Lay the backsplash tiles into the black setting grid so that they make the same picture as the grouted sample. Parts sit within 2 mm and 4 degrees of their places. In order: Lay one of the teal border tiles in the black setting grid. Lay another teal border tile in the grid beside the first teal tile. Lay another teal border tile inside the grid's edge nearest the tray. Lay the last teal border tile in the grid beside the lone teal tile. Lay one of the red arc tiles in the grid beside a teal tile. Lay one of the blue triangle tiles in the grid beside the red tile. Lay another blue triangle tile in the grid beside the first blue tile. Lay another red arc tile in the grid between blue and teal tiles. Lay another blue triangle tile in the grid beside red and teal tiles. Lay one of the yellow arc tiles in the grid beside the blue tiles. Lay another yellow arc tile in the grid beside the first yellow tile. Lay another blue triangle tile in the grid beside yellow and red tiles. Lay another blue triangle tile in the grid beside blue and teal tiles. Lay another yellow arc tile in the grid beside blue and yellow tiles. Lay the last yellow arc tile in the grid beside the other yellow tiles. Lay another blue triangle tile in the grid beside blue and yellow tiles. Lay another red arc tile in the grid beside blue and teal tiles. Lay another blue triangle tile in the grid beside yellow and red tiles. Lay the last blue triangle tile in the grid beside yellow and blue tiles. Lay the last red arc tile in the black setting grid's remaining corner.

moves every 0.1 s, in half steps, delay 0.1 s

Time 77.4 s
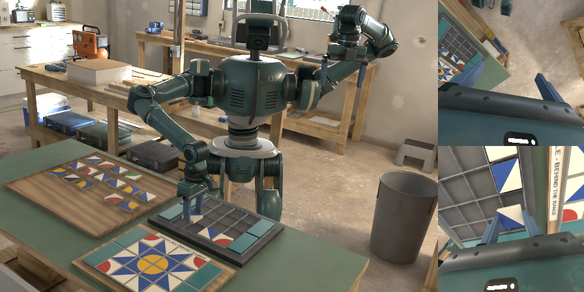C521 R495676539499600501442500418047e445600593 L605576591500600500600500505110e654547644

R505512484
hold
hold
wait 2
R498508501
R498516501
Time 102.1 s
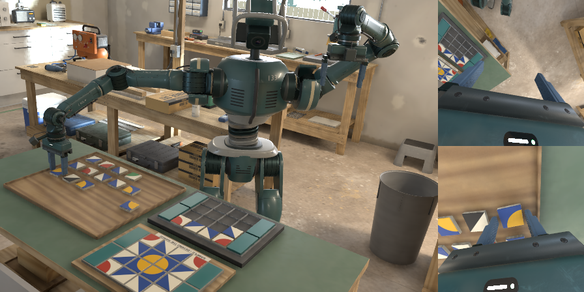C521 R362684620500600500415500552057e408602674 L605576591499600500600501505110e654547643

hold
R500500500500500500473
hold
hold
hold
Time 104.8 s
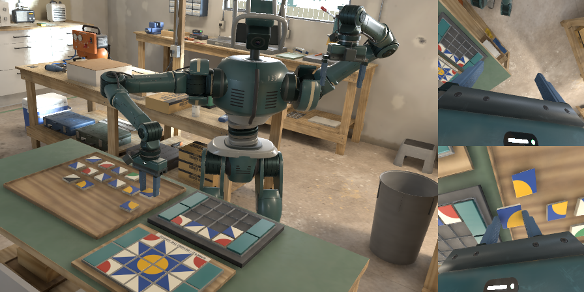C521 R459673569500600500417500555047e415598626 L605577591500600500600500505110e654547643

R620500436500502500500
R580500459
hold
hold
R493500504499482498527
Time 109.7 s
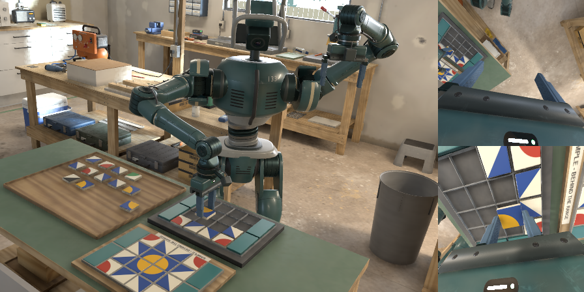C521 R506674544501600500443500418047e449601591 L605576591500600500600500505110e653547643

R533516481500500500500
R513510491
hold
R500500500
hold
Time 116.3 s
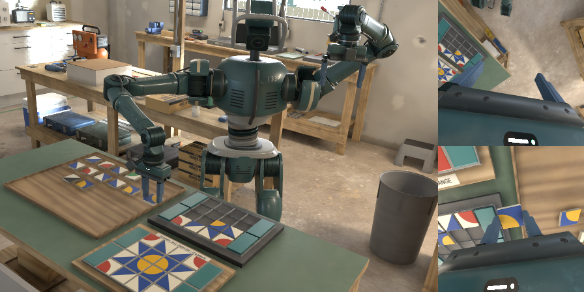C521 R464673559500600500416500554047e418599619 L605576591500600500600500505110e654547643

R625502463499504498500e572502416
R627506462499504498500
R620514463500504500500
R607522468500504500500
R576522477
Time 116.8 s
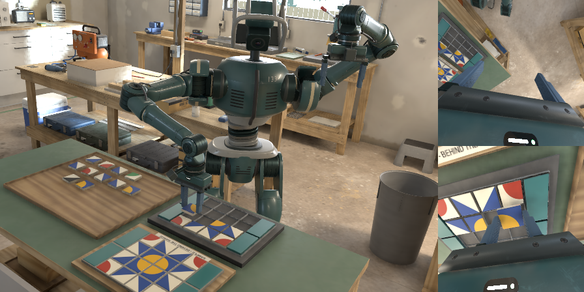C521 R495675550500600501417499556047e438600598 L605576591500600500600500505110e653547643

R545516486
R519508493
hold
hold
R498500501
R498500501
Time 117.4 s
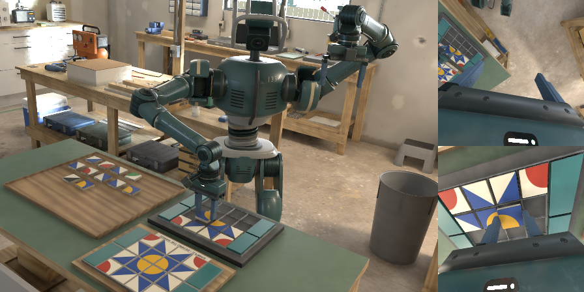C521 R504678547500600500418500557047e447602592 L605576591499600500600501505110e653547643

hold
R498504501
R498514501498500501500
R498518501
R500514500
hold
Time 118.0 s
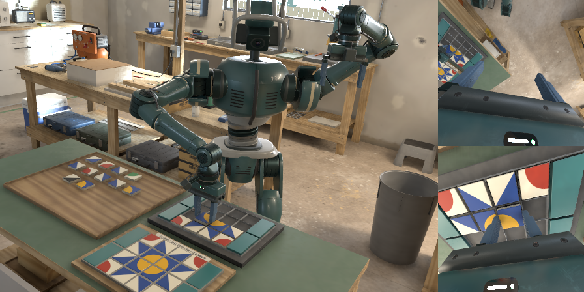C521 R504680547500600499418500557047e447603592 L605576591499600500600501505110e653547643

R500502500
hold
hold
R500500500500500500510
hold
hold
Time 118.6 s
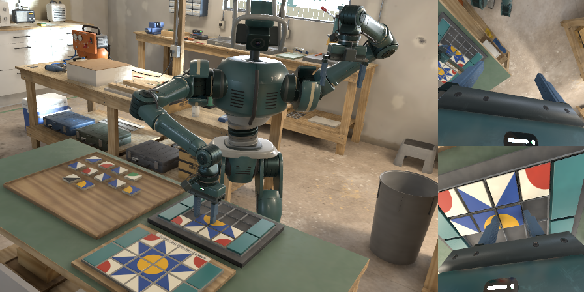C521 R504681547500600499418500557057e447604592 L605576591499600500600501505110e653547643

hold
R497496504
R494488505
R473478518
R443472538
R413474558
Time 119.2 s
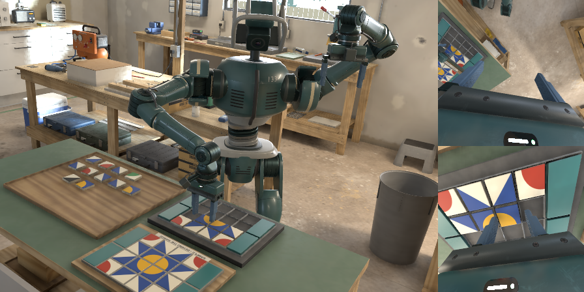C521 R502679549500600499418500557057e444602593 L605577591499600500600501505110e653547643

R393482573e404480581
R386490581e405484596
R385498582502498499500e413492606
R384500580
R383502583
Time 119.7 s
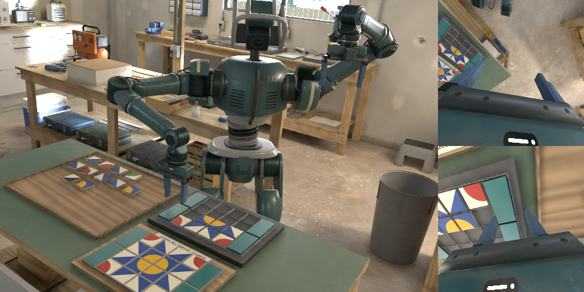C521 R475674567500600499418501557057e421598615 L605576591499600500600501505110e654547643

R385500582501498502500
R384500580
R382500581
R382500581
R385500582
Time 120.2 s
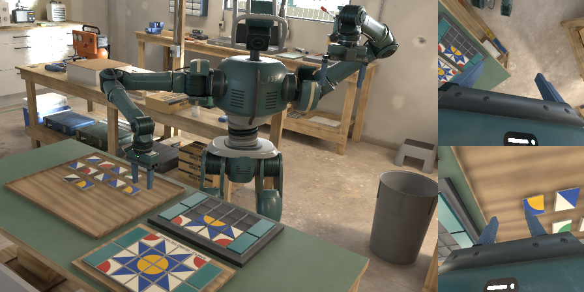C521 R445675588500600499417501556057e408600651 L605576591499600500600501505110e654547643

R382500581e511512627
R382500581500498500500
R382500581
R385500582
R382500581501498502500e525502566
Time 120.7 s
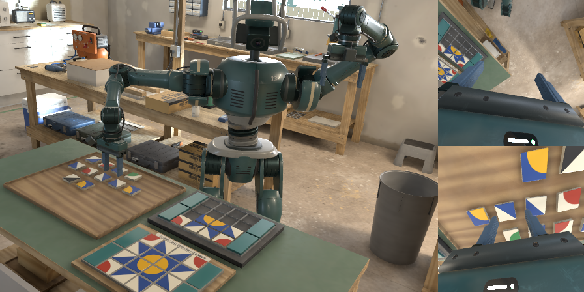C521 R414675608501600499417501555057e410601682 L605576591499600500600501505110e654547643

R384502580e522504552
R384504580e518502540
R387510578e514504527
R394518574501498502500e505506511
R414522560e500504500
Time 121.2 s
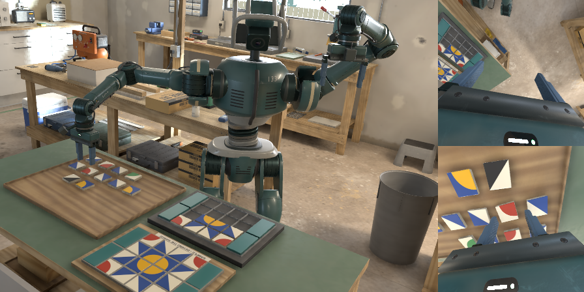C521 R384676629501600499416501555057e416602695 L605576591499600500600501505110e654547643

R444520540e498506496
R472512516
R489506505
hold
hold
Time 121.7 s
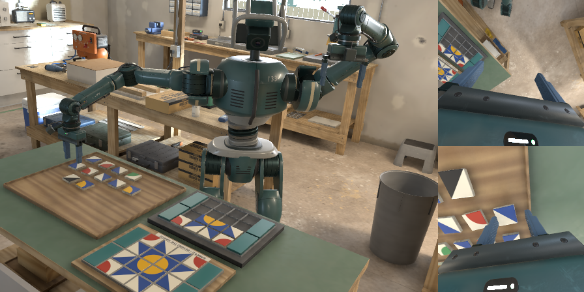C521 R371680638501600499416501554057e416603695 L605576591499600500600501505110e654547643

hold
hold
R512506496
R521512494
R518516495
R511518499502500499500
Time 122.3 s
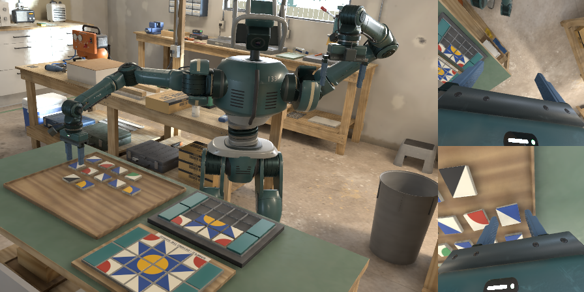C521 R374681637500600499416500554057e416603695 L605576591499600500600501505110e654547643

R504518500
R502514499
R500508500
hold
hold
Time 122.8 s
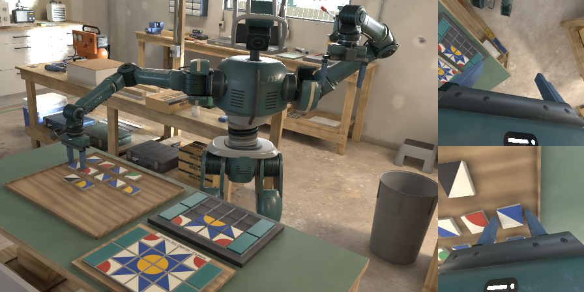C521 R374685637500600500416500554057e415603694 L605576591499600500600501505110e654547643

R500500500500500500487
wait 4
R500500500500500500495
hold
hold
R503486496
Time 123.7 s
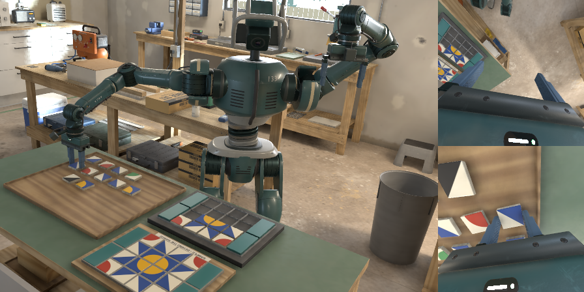C521 R374685637500600500416500554047e415603694 L605576591499600500600501505110e654547643

R512468492500498500500e505498511
R538452474500492500500
R566448453500484500500
R591460436500472500500e495492491
R608476422499462498500e488496477
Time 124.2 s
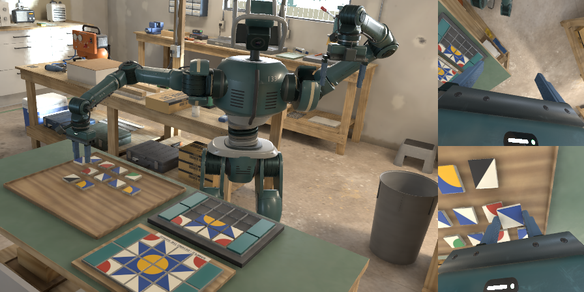C521 R384675631500600500412500547047e416601696 L605576591500600500600500505110e654547643

R615490418499458498500e482496464
R616498420500456500500e477498447
R617500417500454500500e473500431
R615500418499456498500e473500417
R615502418499456498500e476500400
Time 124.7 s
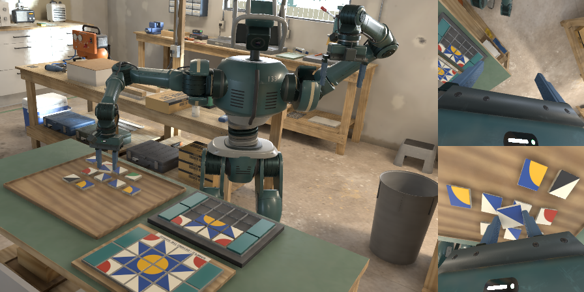C521 R414673610499600500400499509047e411600685 L605576591500600500600500505110e653547643

R614500419500456500500e480498391
R615500418500456500500
R616500420499456498500
R616500420501456497500
R614500419499456498500
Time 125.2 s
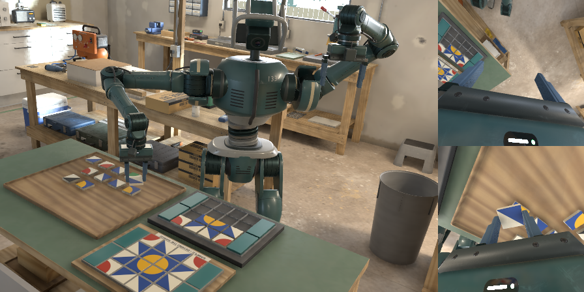C521 R444673589499600500405500470047e407600655 L605576591500600500600500505110e654547643

R615500418500454500500
R615500418500454500500e550494362
R617502417500456500500
R615504418499456498500
R609512424499458498500
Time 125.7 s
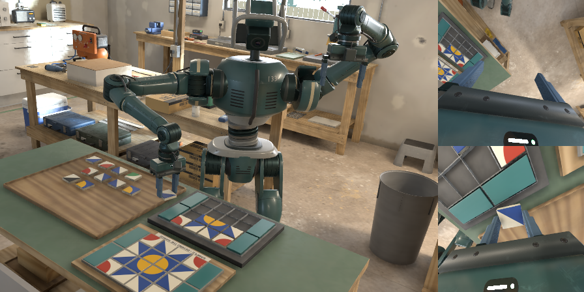C521 R474674568499600501424500435047e418599619 L605576591500600500600500505110e654547643

R598518432499462498500
R571520450500472500500
R543516469498486501500
R516510487497494499500
hold
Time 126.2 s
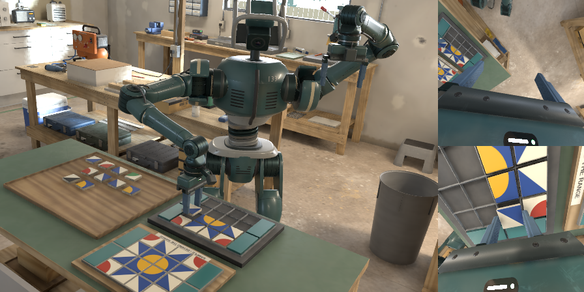C521 R493678555499600501442500418047e436602599 L605576591500600500600500505110e654547643

hold
hold
R500508500
R500516500501502502500
R500516500
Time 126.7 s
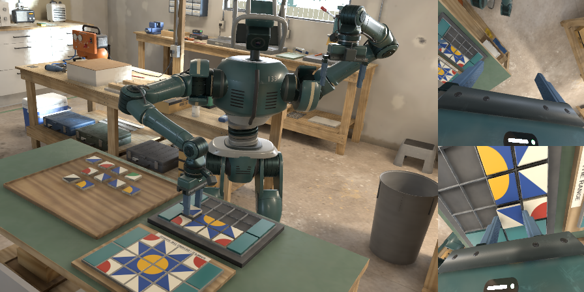C521 R493679555499600500443500418047e436602599 L605576591499600500600501505110e654547643

R500510500
hold
hold
hold
R500500500500500500510
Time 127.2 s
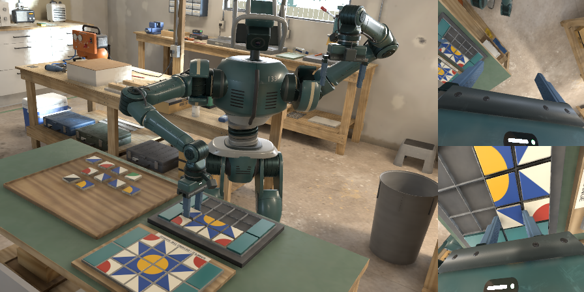C521 R493681555499600500442500418047e437603599 L605576591499600500600501505110e654547643

hold
hold
hold
R496496502
R493488504
R477478516
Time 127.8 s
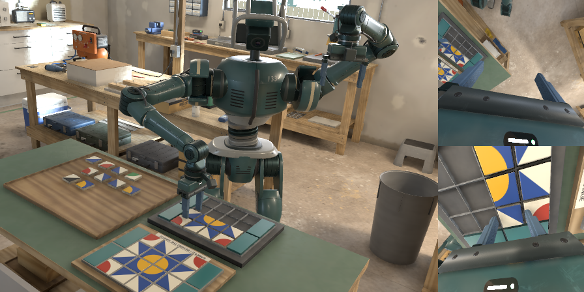C521 R493681555499600500442500418057e437603599 L605576591499600500600501505110e654547643

R452472534
R425474552e434478563
R410482562e427480580
R405492569
R401498571502500499500
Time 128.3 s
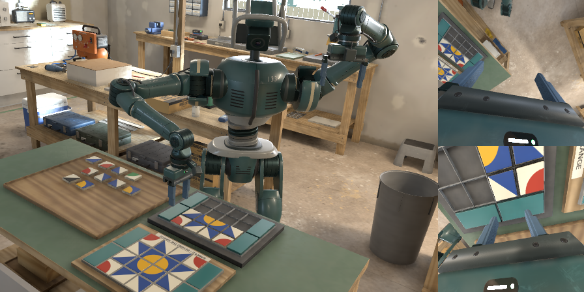C521 R479675565499600500442499418057e424599611 L605577591499600500600501505110e654547643

R400500572
R399500570
R401500569500500500500
R401500569
R401502571
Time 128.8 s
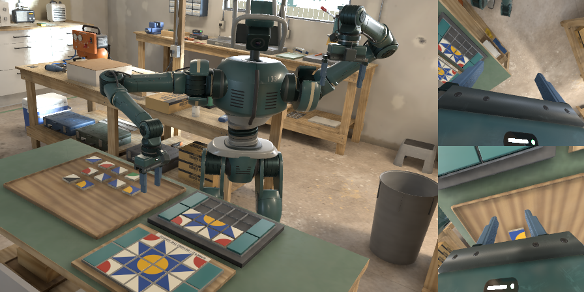C521 R453675583500600500442500418057e409600641 L605576591499600500600501505110e654547643

R401504571
R402510568
R409516563e509504592
R427520551
R452520534
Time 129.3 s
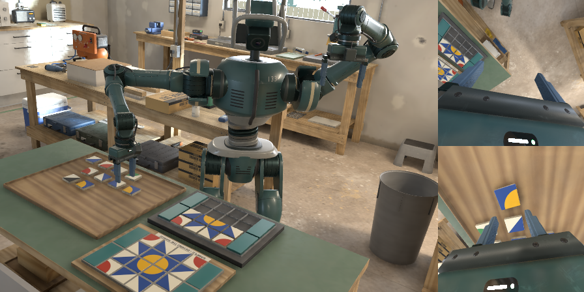C521 R428677600500600500442500418057e408600670 L605576591499600500600501505110e654547643

R475514517
hold
R498500501500502500500
hold
hold
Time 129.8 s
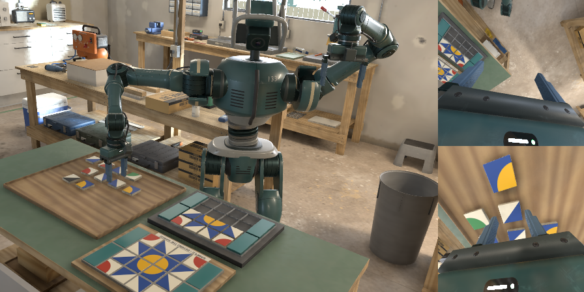C521 R421679605500600500442500419057e409600675 L605576591499600500600501505110e654547643

R502516499
R502528499
R501528502
R500518500
hold
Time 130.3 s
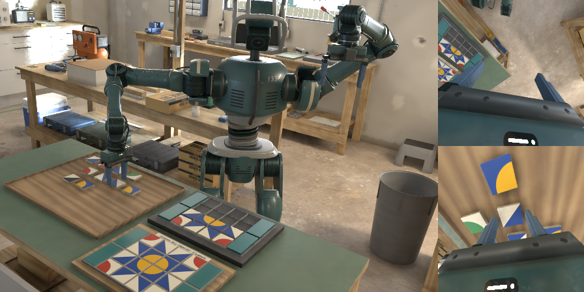C521 R421684605500600500442500419057e408600673 L605576591499600500600501505110e654547643

hold
hold
R500500500500500500487
hold
hold
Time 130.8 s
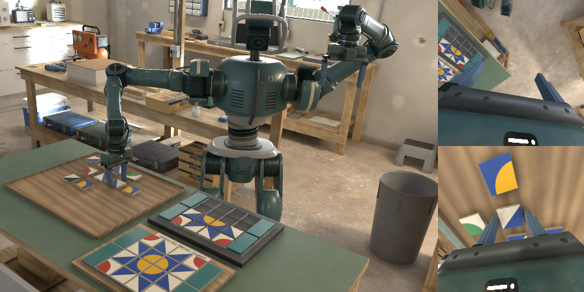C521 R421685605500600500442500419052e408600673 L605576591499600500600501505110e654547643

hold
hold
R500500500500500500495
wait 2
R504486498
R512470494
R540452477500508500500
R569448460500518500500
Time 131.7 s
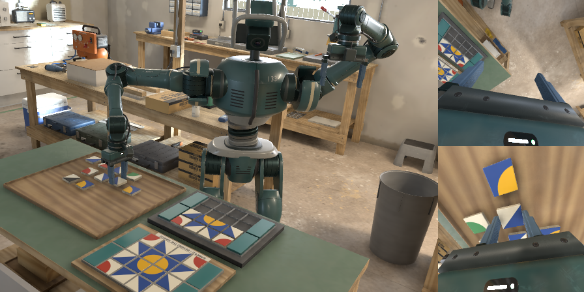C521 R423681604500600500441500419047e408600673 L605576591500600500600501505110e654547643

R597458444500532500500
R611476436500542500500
R619490434500548500500
R624498432499552498500
R623500432499552498500e529494359
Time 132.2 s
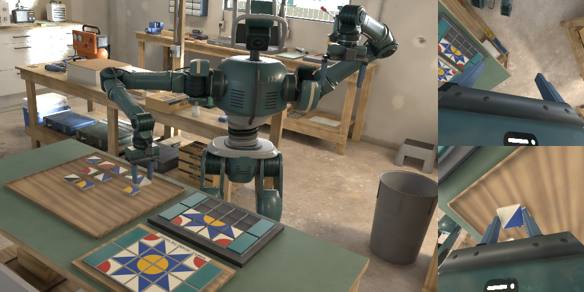C521 R450673589499600500418500443047e407600652 L605576591500600500600500505110e654547643

R622500431499552498500e542490359
R622500431500552500500
R621500433500552500500
R623498432500552500500
R620500432499552498500
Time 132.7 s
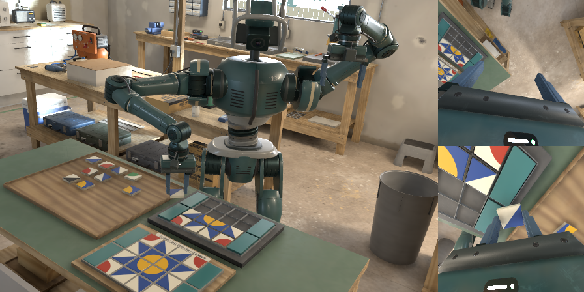C521 R482673571500600501401500486047e420599616 L605576591500600500600500505110e654547643

R622500431499552498500
R622500431497552499500e605506415
R623502432498552501500e615502423
R619506434500552500500
R613512435500548500500
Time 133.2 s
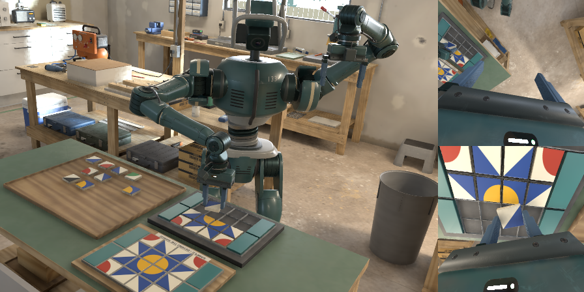C521 R514674554500600501405499532047e447600592 L605577591500600500600500505110e653547643

R602518441497544499500
R573520458497530499500
R543516474497518499500
R516508487
hold
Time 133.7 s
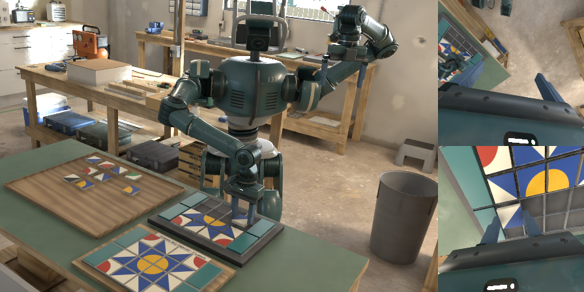C521 R533677543500600500418500557047e472605583 L605576591500600500600500505110e653548643

hold
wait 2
R499510498
R499518498
R500518500
R498510501
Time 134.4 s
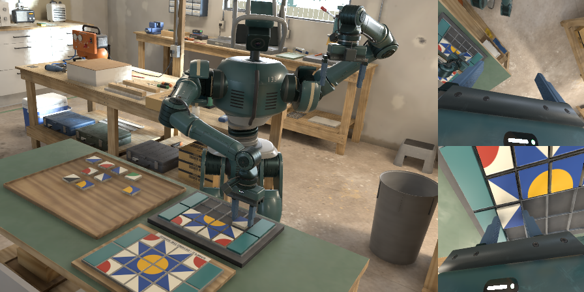C521 R533679543500600500418500557047e472606583 L605576591499600500600501505110e653548643

R498506501
hold
hold
hold
R500500500500500500510
hold
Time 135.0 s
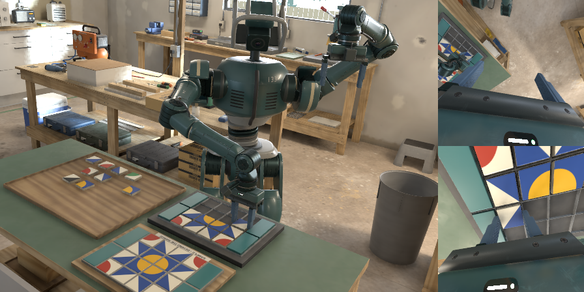C521 R533681543500600500418500557047e473607583 L605576591499600500600501505110e653548643

hold
hold
R498494501
R493488504
R472478512
